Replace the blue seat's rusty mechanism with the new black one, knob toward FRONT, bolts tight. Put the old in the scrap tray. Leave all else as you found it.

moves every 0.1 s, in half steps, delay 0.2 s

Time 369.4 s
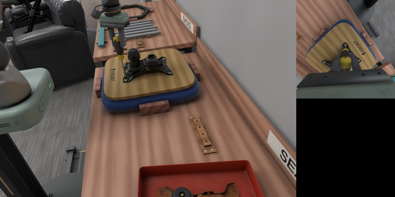C536 R460596477499600500423499564031e397483442

R500504500500620498500
R502504500500622500500
R502504500500620500500
R500504500500620500500
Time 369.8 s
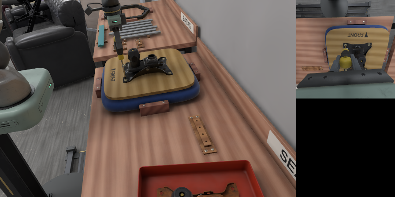C536 R460596477500600500502500600031e395483446

R500504498500620500500
R500504500500620500500
R500504500500620500500
R500504500500620500500
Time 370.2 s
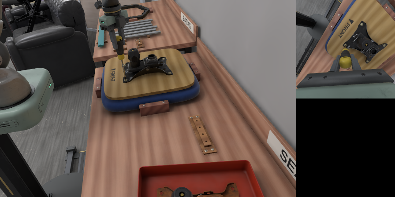C536 R460596477500600500586500551031e393483449

R498504500500622500500
R498504500500620500500
R498504500500620500500
R500504500500620500500
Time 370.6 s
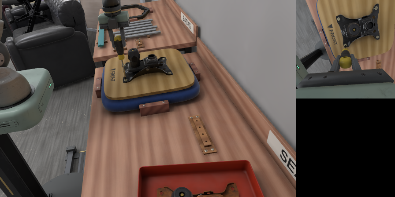C536 R460596477500600500597500475031e391484453

R500504500500612500500
R500496500500570500500
R500490500500518500500
R500488500500456500500
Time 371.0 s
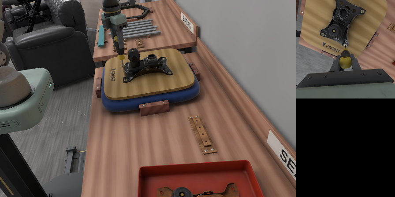C536 R460595477500600500555500416031e389484457

R500494500500408500500
R500498500500388500500
R500500500500382500500
R500500500500382500500
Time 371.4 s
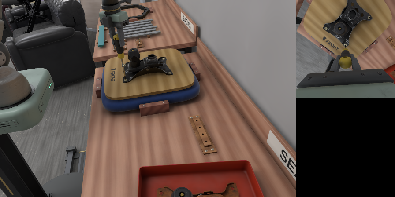C536 R460594477500600500591500459031e390483453

R500500500500384500500
R500500502500382500500
R500500502500382502500
R502498500500382502500
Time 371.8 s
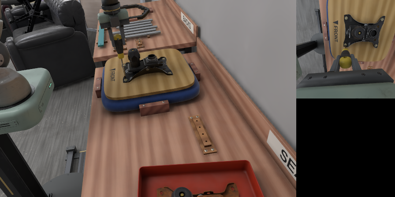C536 R460594477500600500589500546031e392483449

R500498500500382500500
R500500500500384500500e503498492
R500500500500384500500
R500500500500382500500
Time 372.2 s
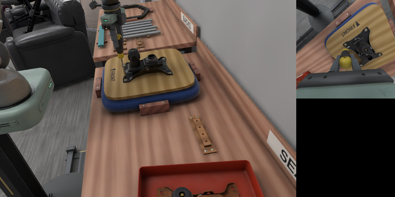C536 R460594477500600500508500600031e394482446

R500500500500382500500
R500500502500382500500
R500500500500382500500
R500500500500384500500
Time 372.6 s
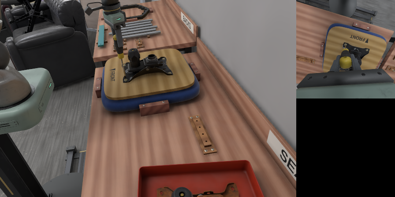C536 R460594478500600500435500576031e395482443

R498500500500382500500
R500500500500382500500
R500500498500382500500
R500500500500382500500
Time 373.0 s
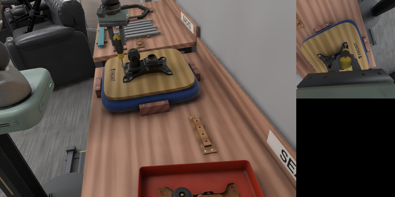C536 R460594477500600500400500497031e397482440

R498500500500382500500
R500498500500384500500
R500498500500384500500
R500500498500382500500
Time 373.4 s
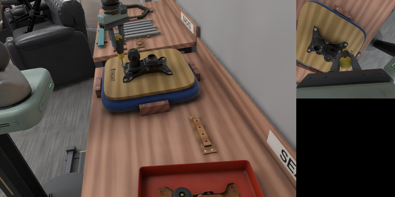C536 R460594477500600500449500414031e399483436

R500500498500382500500
R500500500500382500500e504502489
R500500500500392500500
R500508500500432500500
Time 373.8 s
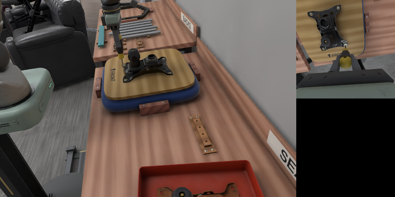C536 R460594477500600500535500406031e401483433

R500514500
R500510502
R500504500500500500500
hold
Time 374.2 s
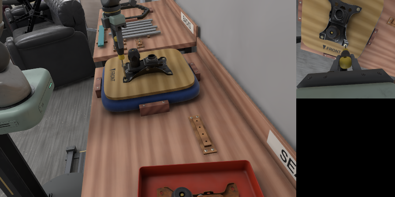C536 R460596477500600499553499415031e403484432

hold
hold
R500504500500550500500
R500504500500600500500
R498504500500618500500
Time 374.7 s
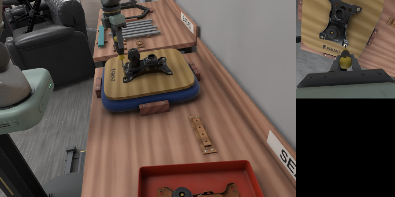C536 R460596477500600500549500413031e402484433

R498504500500620500500
R500504500500620500500
R500504502500620500500
R500504502500620500500
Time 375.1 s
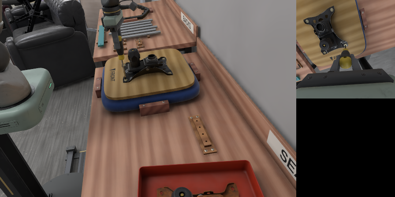C536 R460596477500600500465500406031e400483436

R500504500500620500500
R500504500500620500500
R500504500500620500500
R500504502500620500500
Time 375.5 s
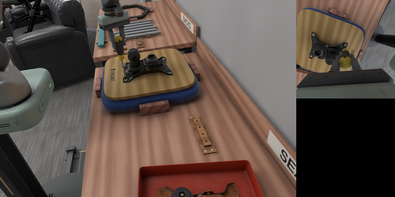C536 R460596477499600500405499469031e398483440

R500504500500620500500
R500504500500622500500
R500504500500622500500
R502504500500620500500
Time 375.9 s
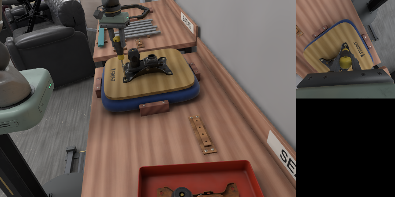C536 R460596477500600500416500555031e397483443

R500504500500620500500
R500504500500620500500
R500504500500620500500e490502526
R500504500500620500500
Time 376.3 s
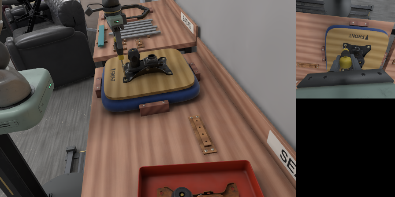C536 R460596477500600500502500600031e395483446

R500504500500620500500
R500504498500620500500
R500504500500620500500
R500504500500620500500
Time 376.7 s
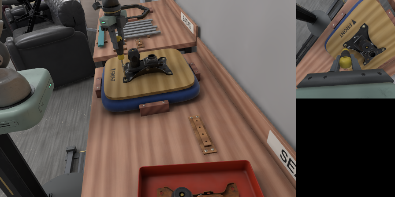C536 R460596477500600501579500561031e393483451

R500504500500620500500
R500504500500620500500
R498504500500620500500
R498504500500620500500
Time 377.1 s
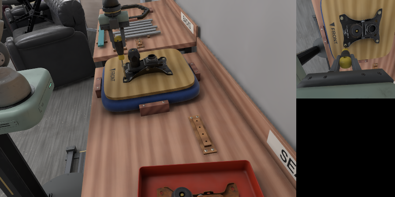C536 R460596477500600500599500487031e390484455

R498504500500612500500
R500496500500572500500
R500490500500518500500
R500488500500456500500
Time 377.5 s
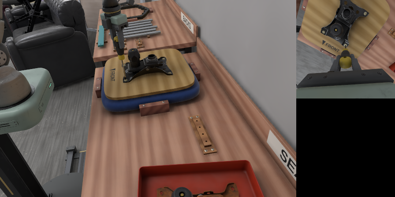C536 R460596477500600500557500418031e388485459

R500494500500408500500
R502498500500386500500
R502500500500382500500
R500500502500384500500
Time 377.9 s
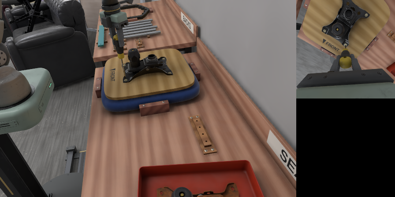C536 R460595477500600500586500449031e389484455

R500500502500384500500
R500500500500382500500
R500500500500382502500
R500500500500382500500
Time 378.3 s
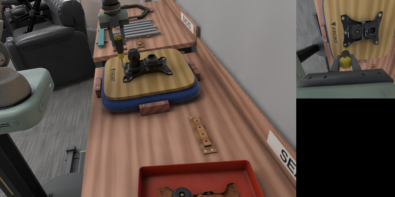C536 R460595477500600500593500536031e392483450

R500498500500384500500
R498498500500384500500
R500500500500382500500e505500491
R500500500500382500500
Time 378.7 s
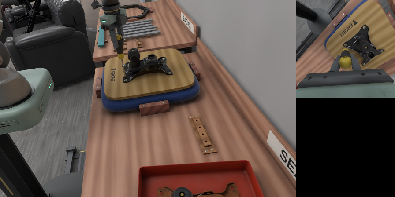C536 R460595477500600500530500595031e393482446

R500500502500382500500
R500500500500382500500
R498500500498382500500
R498500500498384500500
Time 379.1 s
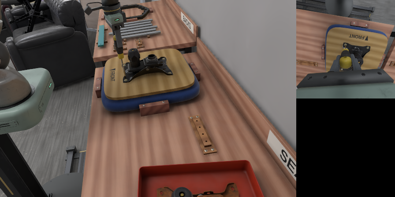C536 R460595477500600501444500583031e395482444

R500500500500384500500
R500500500500382500500
R500498500500382500500
R500500500500382500500
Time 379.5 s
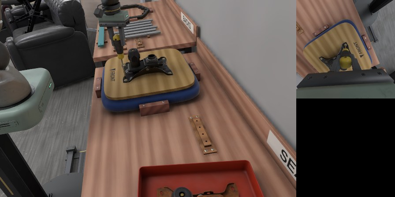C536 R460595477500600500400500509031e397482441

R500500498500382500500
R500500498500382500500
R500500500500384500500
R500500500500384500500
